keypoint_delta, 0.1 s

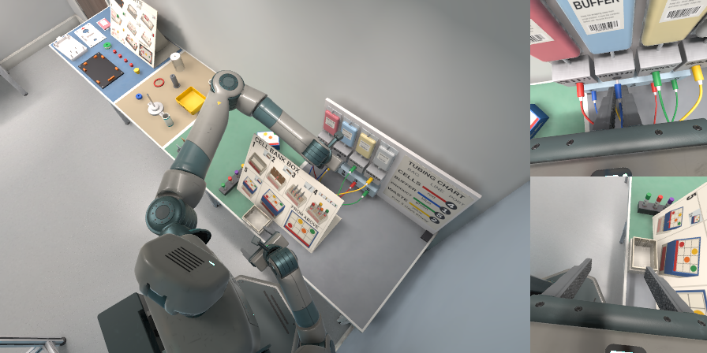R -131 1186 334, -41 77 48, 72 -5 70, 104. L 176 1125 626, 34 87 36, 72 0 -69, 12. Camera 2148, -7 89 45, 100 8 0

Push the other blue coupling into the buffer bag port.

R500500500 L506499506491501508508501492
